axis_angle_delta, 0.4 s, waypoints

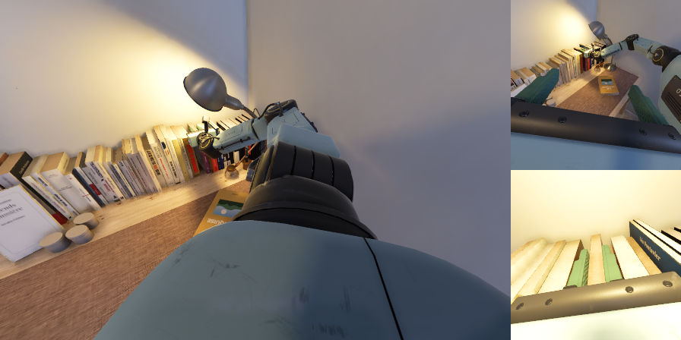R 461 -745 223, 71 -71 -3, -71 -71 -1, 20. L 437 89 547, -13 -96 -23, -97 17 -16, 110. Camera 39 -84 562, 16 -77 -62, -98 -20 0

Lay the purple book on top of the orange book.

right position: -1.3 1.3 0.2; rotation: 0.65 -0.73 -0.23 0.1; gripper: 0.0
